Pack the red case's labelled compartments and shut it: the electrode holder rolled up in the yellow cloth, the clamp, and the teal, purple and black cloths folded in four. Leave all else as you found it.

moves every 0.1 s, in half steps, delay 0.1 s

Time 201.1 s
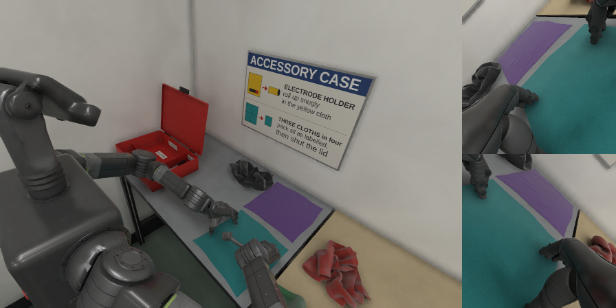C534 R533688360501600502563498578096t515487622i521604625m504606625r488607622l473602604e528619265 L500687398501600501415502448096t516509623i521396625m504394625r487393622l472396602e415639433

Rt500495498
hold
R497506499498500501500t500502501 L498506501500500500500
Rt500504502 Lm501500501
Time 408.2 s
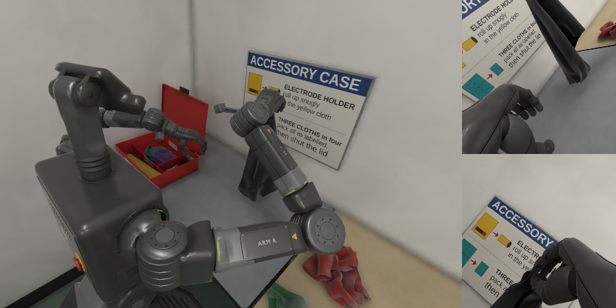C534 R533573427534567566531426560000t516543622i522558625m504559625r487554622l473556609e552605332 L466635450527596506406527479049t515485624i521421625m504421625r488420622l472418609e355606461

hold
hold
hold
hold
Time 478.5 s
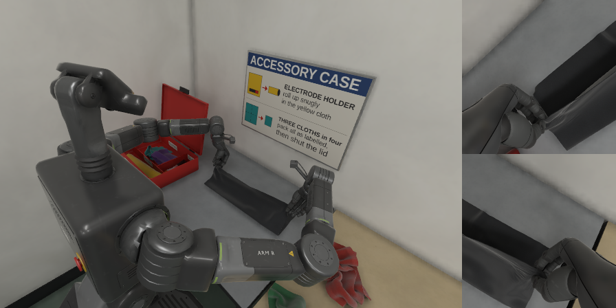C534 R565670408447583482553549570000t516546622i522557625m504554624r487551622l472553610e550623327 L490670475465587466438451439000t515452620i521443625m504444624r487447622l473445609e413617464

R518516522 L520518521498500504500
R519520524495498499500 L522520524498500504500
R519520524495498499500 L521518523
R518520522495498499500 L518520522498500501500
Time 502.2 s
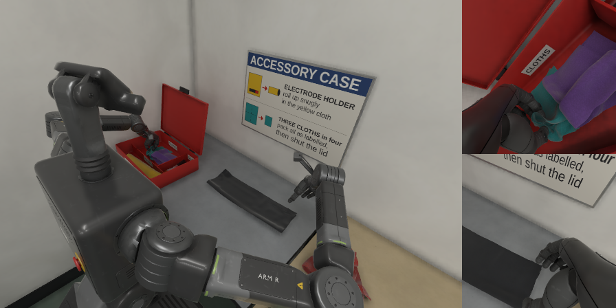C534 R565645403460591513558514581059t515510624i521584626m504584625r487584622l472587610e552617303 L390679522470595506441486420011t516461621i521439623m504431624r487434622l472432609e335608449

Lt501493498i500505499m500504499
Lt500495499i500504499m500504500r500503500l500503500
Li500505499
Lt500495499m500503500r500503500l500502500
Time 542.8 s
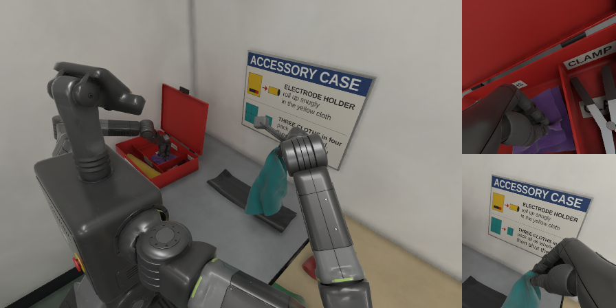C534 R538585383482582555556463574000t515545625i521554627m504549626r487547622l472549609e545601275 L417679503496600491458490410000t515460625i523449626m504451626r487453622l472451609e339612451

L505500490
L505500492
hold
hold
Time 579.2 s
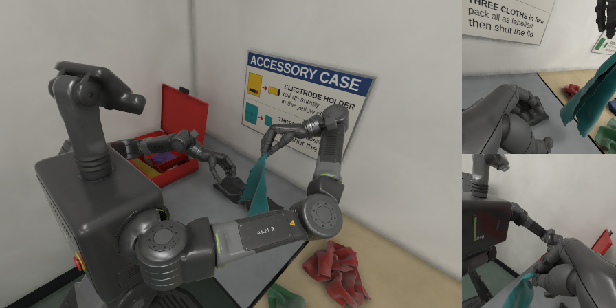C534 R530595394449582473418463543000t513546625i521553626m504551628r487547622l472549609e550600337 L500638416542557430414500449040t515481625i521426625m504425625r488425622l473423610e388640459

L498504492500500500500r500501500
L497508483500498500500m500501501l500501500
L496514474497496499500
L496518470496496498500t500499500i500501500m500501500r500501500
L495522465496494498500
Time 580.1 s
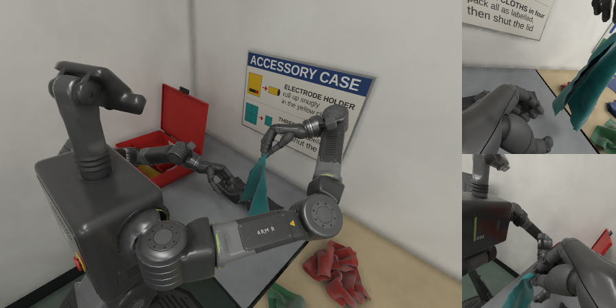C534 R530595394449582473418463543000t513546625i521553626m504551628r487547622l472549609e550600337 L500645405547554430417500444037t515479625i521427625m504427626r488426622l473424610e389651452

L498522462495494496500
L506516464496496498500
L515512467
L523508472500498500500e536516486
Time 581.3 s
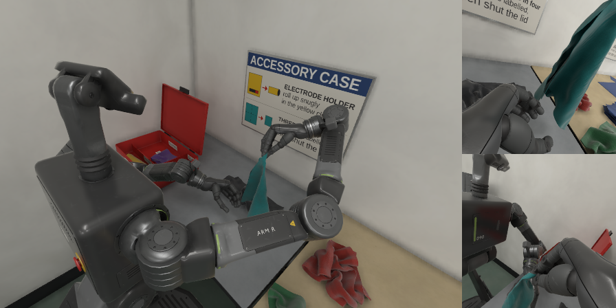C534 R530595394449582473418463543000t513546625i521553626m504551628r487547622l472549609e550600337 L507651392551551431420500440037t515479625i521428625m504427626r488427622l473424610e398661443

hold
Le501474525
Le504450545
Le506438552
Le508436549
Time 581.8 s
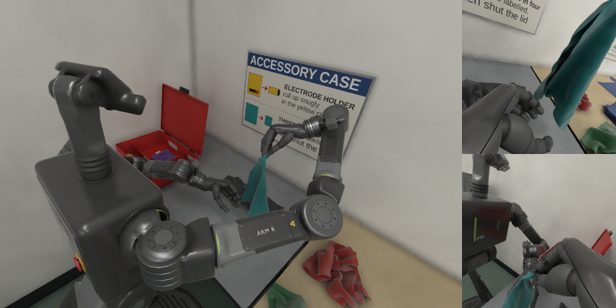C534 R530595394449582473418463543000t513546625i521553626m504551628r487547622l472549609e550600337 L507651392551550431420500440037t515479625i521428625m504427626r488427622l473424610e399653451

Le510436543
Le511436538
Le512434535
L498498501e510450524
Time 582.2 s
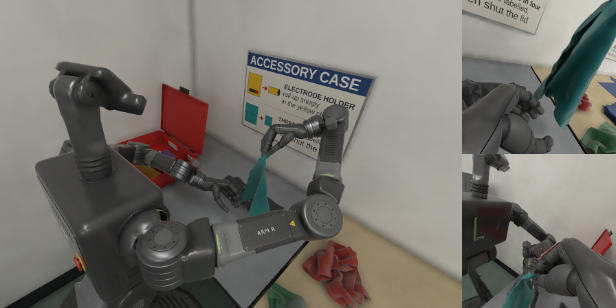C534 R530595394449582473418463543000t513546625i521553626m504551628r487547622l472549609e550600337 L507651392551550431420500440037t515479625i521428625m504427626r488427622l473424610e401640459

Le504474511
hold
hold
L500498500
L504496500
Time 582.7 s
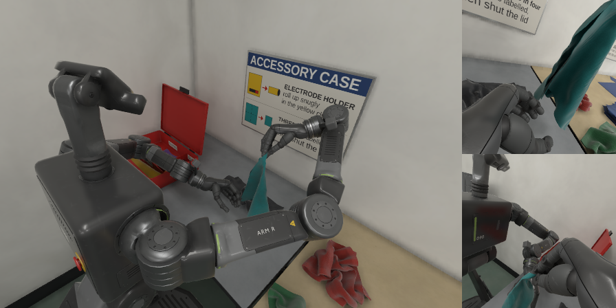C534 R530595394449582473418463543000t513546625i521553626m504551628r487547622l472549609e550600337 L507651392551551431420500440037t515479625i521428625m504427626r488427622l473424610e401636460

L509496499
L514498501
L514498503
L513496506
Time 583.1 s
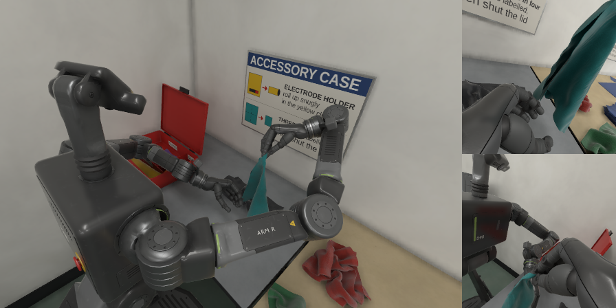C534 R530595394449582473418463543000t513546625i521553626m504551628r487547622l472549609e550600337 L509651393551550431420500441037t515479625i521428625m504427626r488427622l473424610e403636460

L511496507
L512498509
L511498510
L511498510
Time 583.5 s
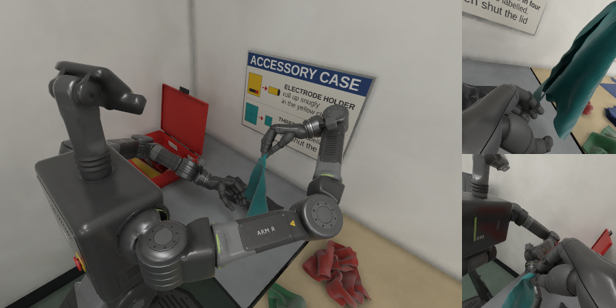C534 R530595394449582473418463543000t513546625i521553626m504551628r487547622l472549609e550600337 L512651394551551430420500441037t515479625i521428625m504427626r488427622l473424610e405635460

L511498510
L510498508
L509496506
L505496504
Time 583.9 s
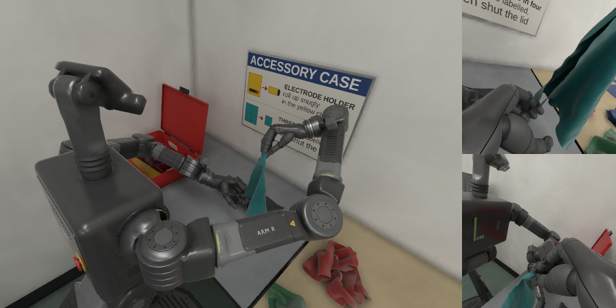C534 R530595394449582473418463543000t513546625i521553626m504551628r487547622l472549609e550600337 L515651396551551431420500441037t515479625i521428625m504427626r488427622l473424610e406634460

L501498502
hold
hold
hold
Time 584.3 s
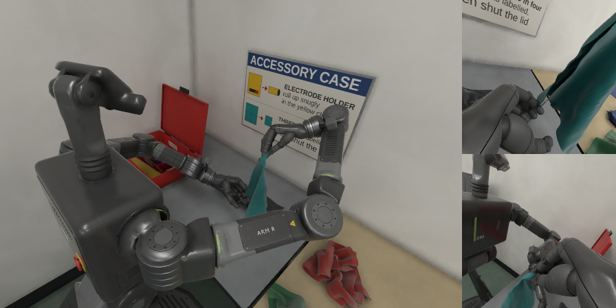C534 R530595394449582473418463543000t513546625i521553626m504551628r487547622l472549609e550600337 L516651397551551431420500441037t515479625i521428625m504427626r488427622l473424610e406634460

hold
hold
hold
hold
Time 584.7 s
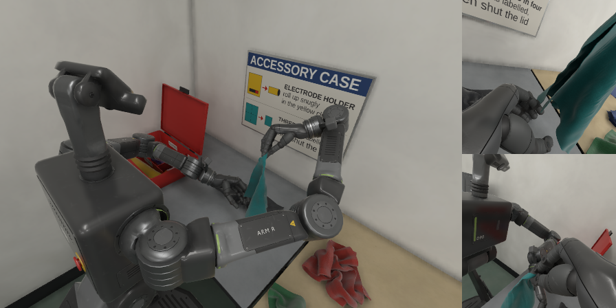C534 R530595394449582473418463543000t513546625i521553626m504551628r487547622l472549609e550600337 L516651397551551431420500441037t515479625i521428625m504427626r488427622l473424610e406634460

hold
hold
hold
hold
L501498502
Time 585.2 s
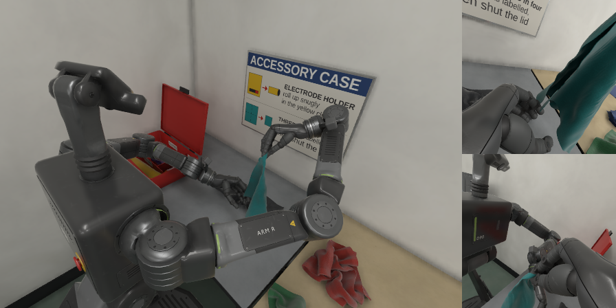C534 R530595394449582473418463543000t513546625i521553626m504551628r487547622l472549609e550600337 L516651397551551431420500441037t515479625i521428625m504427626r488427622l473424610e406634460

L503496505
L507496508
L508496509
L510498508
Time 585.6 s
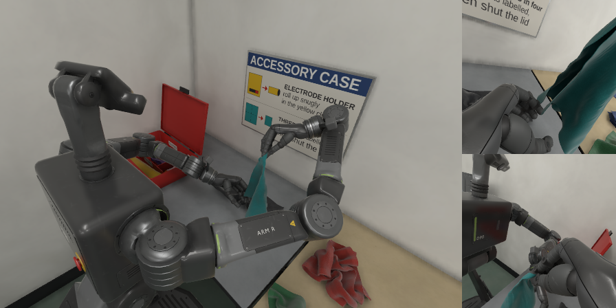C534 R530595394449582473418463543000t513546625i521553626m504551628r487547622l472549609e550600337 L517650398551551431420500441037t515479625i521428625m504427626r488427622l473424610e407633460

L511496510e508486505
L511496510
L510492508
L508490505
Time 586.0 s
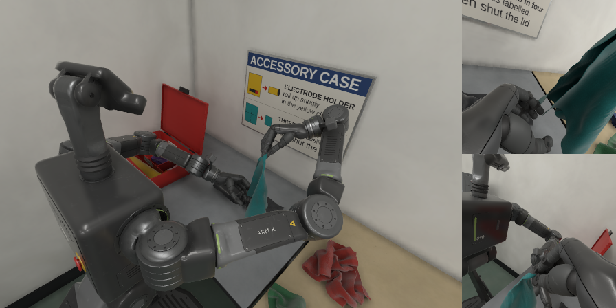C534 R530595394449582473418463543000t513546625i521553626m504551628r487547622l472549609e550600337 L520650400551551430420500441037t515479625i521428625m504427626r488427622l473424610e408631461

L507488500
L508486498
L507484496
L507484496
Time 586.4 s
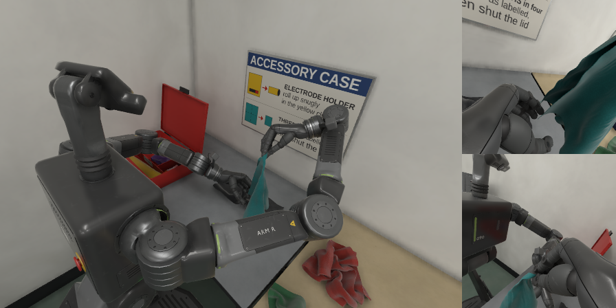C534 R530595394449582473418463543000t513546625i521553626m504551628r487547622l472549609e550600337 L522648400551551431420500441037t515479625i521428625m504427626r488427622l473424610e410630461

L507484496
L507484496
L505486497
L503488498
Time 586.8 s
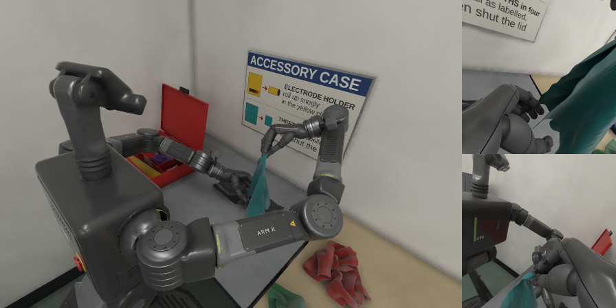C534 R530595394449582473418463543000t513546625i521553626m504551628r487547622l472549609e550600337 L524645399551551431420500441037t515479625i521428625m504427626r488427622l473424610e413628461

L502490496
hold
hold
hold
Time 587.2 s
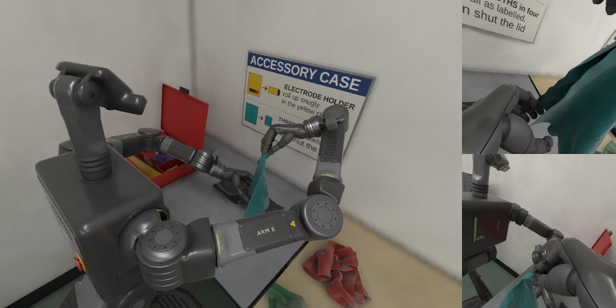C534 R530595394449582473418463543000t513546625i521553626m504551628r487547622l472549609e550600337 L524644399551551431420500441037t515479625i521428625m504427626r488427622l473424610e414627461

hold
hold
hold
hold
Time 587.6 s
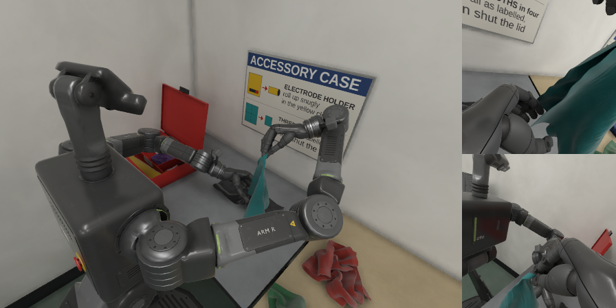C534 R530595394449582473418463543000t513546625i521553626m504551628r487547622l472549609e550600337 L524644399551551431420500441037t515479625i521428625m504427626r488427622l473424610e414627461

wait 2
L498496501t500498500i500502500m500502500r500502500
L501496502t500496499r500506500l500506500
Lt500490498i500505499m500503499r500506500l500507500
L500498500t500495500i500504500m500505500l500502500
L500496500i500504500m500505500r500504500l500504500
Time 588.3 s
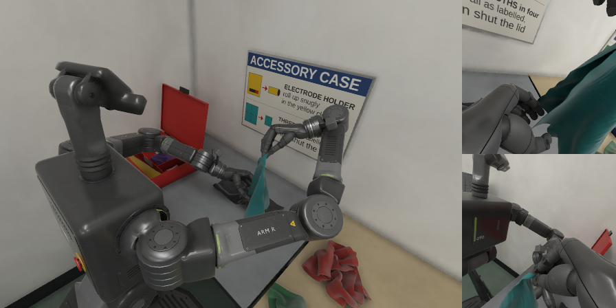C534 R530595394449582473418463543000t513546625i521553626m504551628r487547622l472549609e550600337 L525644399551551431420500441025t515472624i521432625m504431625r488433622l473430610e414627461

L501496502t500499501i500503501m500505500r500506500l500505500
L501496502t500497500i500504500m500505500
L501498502t500496500i500505500m500505500r500506500l500506500
Lt500496500i500506500m500505500l500506500
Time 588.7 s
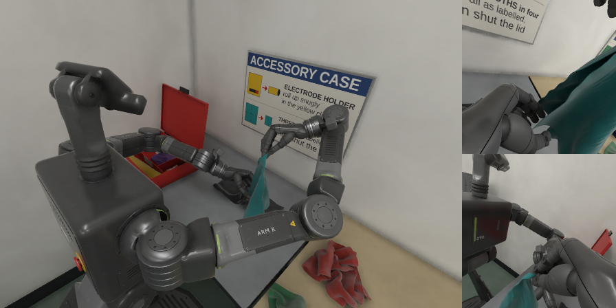C534 R530595394449582473418463543000t513546625i521553626m504551628r487547622l472549609e550600337 L526643400551551431420500441019t515470624i521436626m504436625r488438622l472435610e415627461

L500498500t500496500i500505500m500505500
Lt500495500i500506500m500505500r500504500l500505500
L498496501t499495500i500506500m500505500r500506500l500506500
Lt499495500i500506500m500505500r500506499l500506500
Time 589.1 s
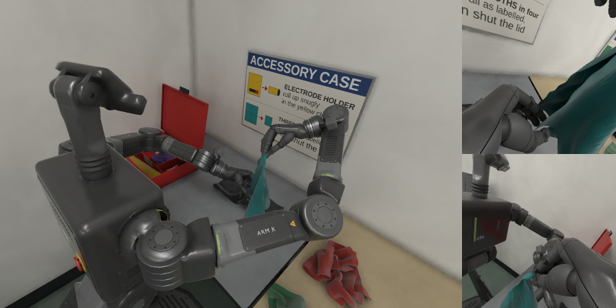C534 R530595394449582473418463543000t513546625i521553626m504551628r487547622l472549609e550600337 L526643400551551431420500441006t515464625i521444626m504443626r488444622l472443610e415626460

Lt500495500i500506500m500505500r500506499l500506499
Lt500495500i500506499m500506500r500506500l500506499
Lt500495500i500507499m500506500
Lt500493499m500506499r500503500
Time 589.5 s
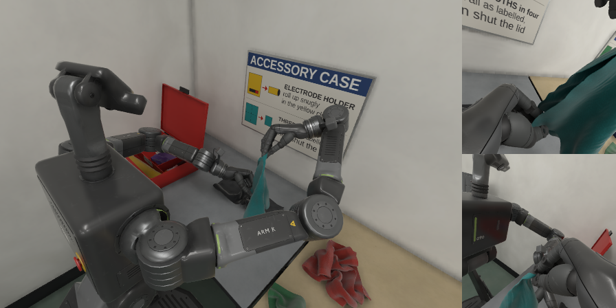C534 R530595394449582473418463543000t513546625i521553626m504551628r487547622l472549609e550600337 L526643400551551431420500441000t515461625i521448626m504448626r487451622l472449609e415626461

Li500504499m500503499
Lt502487496i499507498m500504498
Lt503480493i499511496m500506497
Lt503475490i498514494m501507496
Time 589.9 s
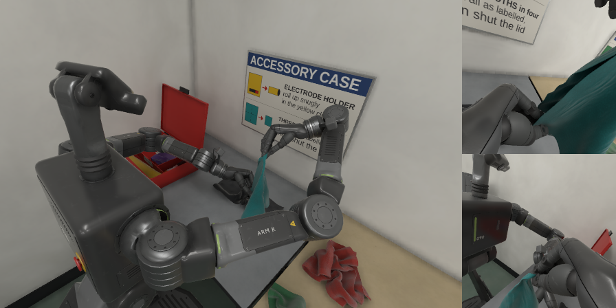C534 R530595394449582473418463543000t513546625i521553626m504551628r487547622l472549609e550600337 L526643400551551431420500441000t514460625i521449626m504451626r487453622l472451609e415626461

Lm501507496
hold
hold
hold
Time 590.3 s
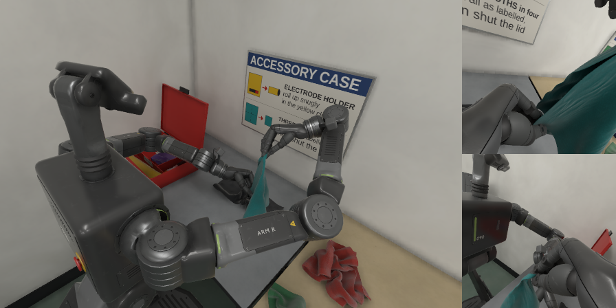C534 R530595394449582473418463543000t513546625i521553626m504551628r487547622l472549609e550600337 L526643400551551431420500441000t512459625i518448626m504451626r487453622l472451609e415626461

hold
hold
R497498499500506500500 L491496505
R497500499500514500500 L485492509503500501500
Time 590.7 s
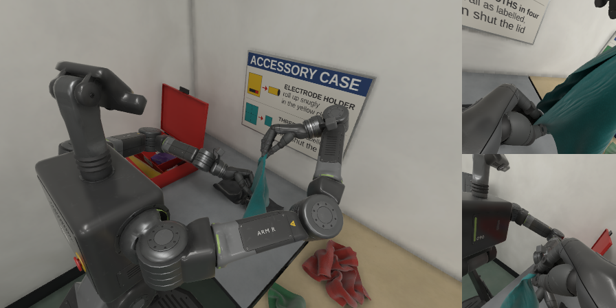C534 R530595395449582474418463544000t513546625i521553626m504551628r487547622l472549609e551600336 L526643400551551431420500441000t512459625i518448626m504451626r487453622l472451609e414626461

R497500499500522500500 L479486515504498500500e481480511
R497502502500526500500 L475482520506498499500
R497502502500532500500 L471480525508498498500
R497504502499534503500 L469482526509500499500
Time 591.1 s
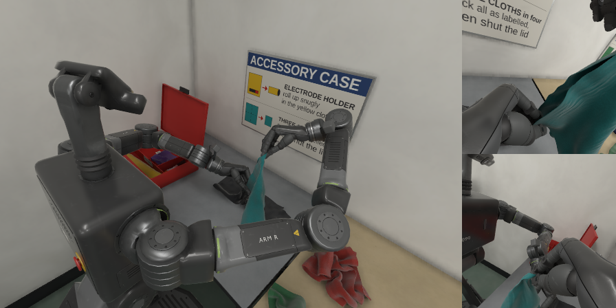C534 R530596395445582484428463558000t513546625i521553626m504551628r487547622l472549609e552602328 L521640404552553434420503439000t512459625i518448626m504451626r487453622l472451609e409622463

R497504502499536503500 L467480527507500500500
R497504502500536500500 L467478527507498500500
R497502502500536500500e504504441 L467480527507498500500
R496502500500534500500 L467480527509498499500
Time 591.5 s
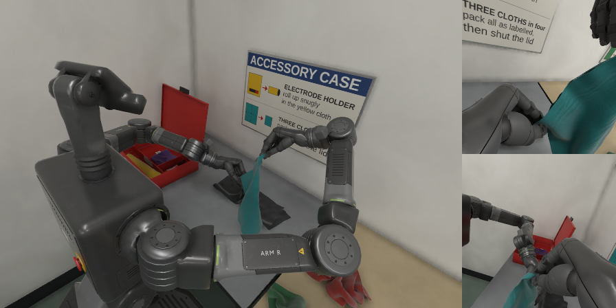C534 R530597396442581498445463575000t514545625i521553626m504550627r487547622l472549609e554604317 L515637410553557437421506439000t512459625i518448626m504451626r487453622l472451609e402618466

R494504501500534500500 L465480528509498499500
R495504503500536500500 L467480527507498500500e462470511
R495504503501536502500 L467478527507500500500
R497504502501536502500 L467480527509500499500
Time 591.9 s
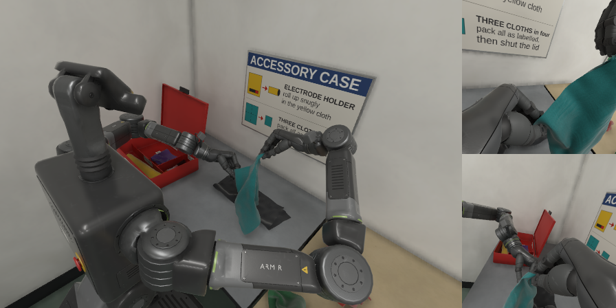C534 R530598397443581511463463585000t514545625i521553626m504549627r487547622l472549609e554605308 L509634415554560441422509438000t512459625i518448626m504451626r487453622l472451609e396614468

R494504501500534500500 L469478526508498498500
R494506501500536500500e491490447 L469476526506498499500
R493508504498536501500 L471474525509498499500
R495508503498536501500 L472472524513496502500
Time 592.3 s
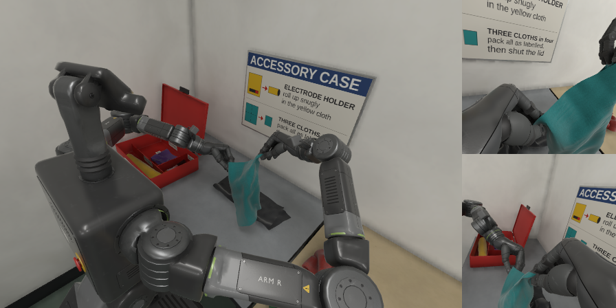C534 R529600399447581526489463592000t514545625i521553627m504549627r487547622l472549609e552604295 L502629422555563446423514438000t512459625i518448626m504451626r487453622l472451609e386608469

R495510503498534501500 L476470522513494502500
R495510503498534501500 L476466519514492501500
R493510504500536500500 L478464518517492501500
R492510502500536500500 L478462518517492501500
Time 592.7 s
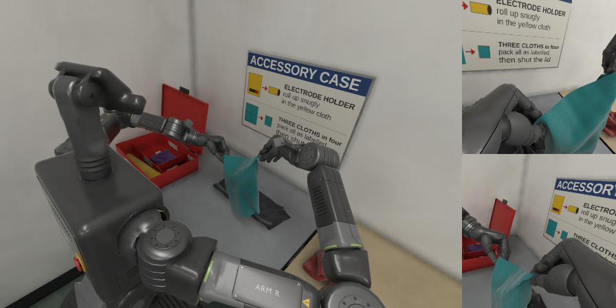C534 R529602400454581536510464593000t515545625i521554627m504548627r487547622l472549609e551603289 L498624426557568454426519436000t512459625i518448626m504451626r487453622l472451609e383604469

R492510502498536501500 L479462520517492501500e483466499
R493510504498534501500 L481462519517492501500
R493510504498534501500 L480462517515492502500
R493510504498536501500 L480462517514492501500
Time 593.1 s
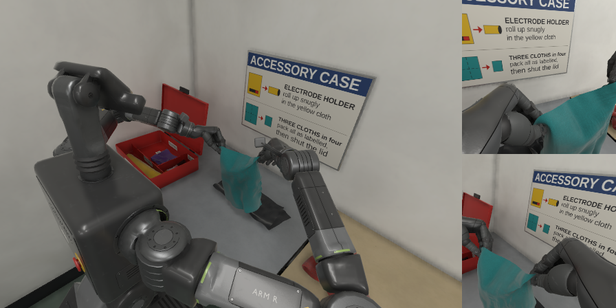C534 R528605401465581547535465587000t515545625i521554627m504548626r487547622l472549609e549601284 L494615431558575468429527434000t512459625i518448626m504451626r487453622l472451609e379596468

R494508506498534501500 L483464518514492501500
R494508506500530500500 L483468515514494501500
R496506505500524500500 L487474513512496500500
R497504502500520500500 L489480509509496499500
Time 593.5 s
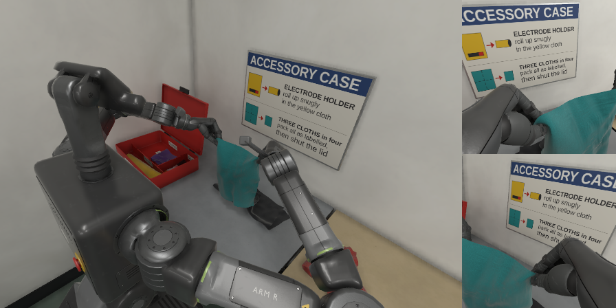C534 R527607402475581553552465578000t515545625i521554627m504547626r487547622l472549609e549600285 L491610434559577477432532434000t512459625i518448626m504451626r487453622l472451609e377593467

L494490506
L497496502
hold
hold
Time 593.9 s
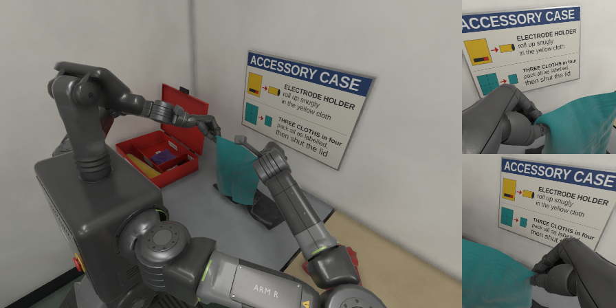C534 R527608403478581554557465575000t515545625i521554627m504547626r487547622l472549609e550600287 L490608435560578480433534434000t512459625i518448626m504451626r487453622l472451609e376592467

hold
hold
hold
hold
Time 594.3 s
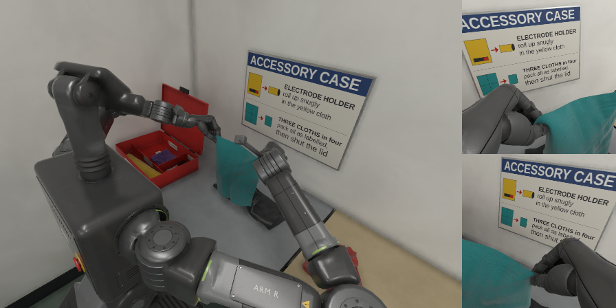C534 R527608403478581554557465575000t515545625i521554627m504547626r487547622l472549609e550600287 L490608435560578480433534434000t512459625i518448626m504451626r487453622l472451609e376592467

hold
hold
hold
hold
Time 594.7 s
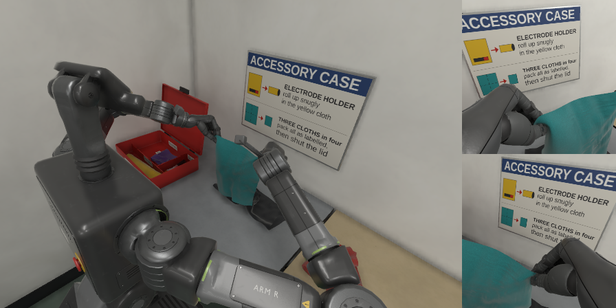C534 R527608403478581554557465575000t515545625i521554627m504547626r487547622l472549609e550600287 L490608435560578480433534434000t512459625i518448626m504451626r487453622l472451609e376592467

hold
hold
hold
hold
